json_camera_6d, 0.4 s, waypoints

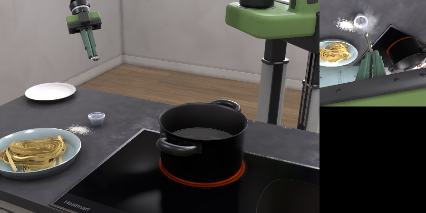R -226 -175 1425, 28 93 -23, 94 -22 25, 6. Camera 624, 0 -92 -39
{"arm": {"position": [-0.226, -0.175, 1.425], "rotation": [-0.182, 0.287, 0.940, 0.943, -0.220, 0.250], "gripper": 0.006}}

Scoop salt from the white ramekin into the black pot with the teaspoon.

{"arm": {"position": [-0.183, -0.144, 1.355], "rotation": [-0.434, 0.323, 0.841, 0.779, -0.335, 0.530], "gripper": 0.000}}
